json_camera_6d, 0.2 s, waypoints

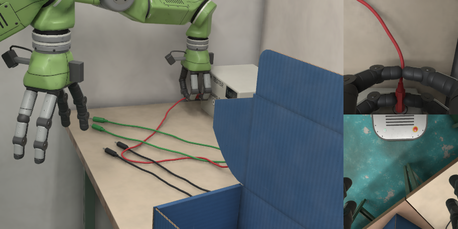R -197 36 954, -5 93 35, 33 -32 89, 126, tips 18 -74 147, 18 74 147, -18 74 147, -18 -74 147. L 62 -42 1616, -5 93 36, -33 -35 87, 0, tips 18 8 131, 18 -6 131, -18 -11 129, -18 11 129. Base. Camera 571, 5 -93 -36
{"right": {"position": [-0.197, 0.036, 0.954], "rotation": [-0.942, -0.165, 0.292, 0.331, -0.318, 0.888], "gripper": 0.126, "thumb": [0.018, -0.074, 0.147], "index": [0.018, 0.074, 0.147], "middle": [-0.018, 0.074, 0.147], "ring": [-0.018, -0.074, 0.147]}, "left": {"position": [0.062, -0.042, 1.616], "rotation": [-0.941, 0.074, -0.331, -0.335, -0.354, 0.874], "gripper": 0.000, "thumb": [0.018, 0.008, 0.131], "index": [0.018, -0.006, 0.131], "middle": [-0.018, -0.011, 0.129], "ring": [-0.018, 0.011, 0.129]}, "base": [0.000, 0.000, 0.000]}

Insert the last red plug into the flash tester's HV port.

{"right": {"position": [-0.197, 0.036, 0.954], "rotation": [-0.942, -0.164, 0.292, 0.331, -0.319, 0.888], "gripper": 0.126, "thumb": [0.018, -0.074, 0.147], "index": [0.018, 0.074, 0.147], "middle": [-0.018, 0.074, 0.147], "ring": [-0.018, -0.074, 0.147]}, "left": {"position": [0.062, -0.041, 1.616], "rotation": [-0.941, 0.075, -0.330, -0.334, -0.353, 0.874], "gripper": 0.009, "thumb": [0.018, 0.017, 0.131], "index": [0.018, -0.016, 0.130], "middle": [-0.018, -0.017, 0.130], "ring": [-0.018, 0.017, 0.130]}, "base": [0.000, 0.000, 0.000]}
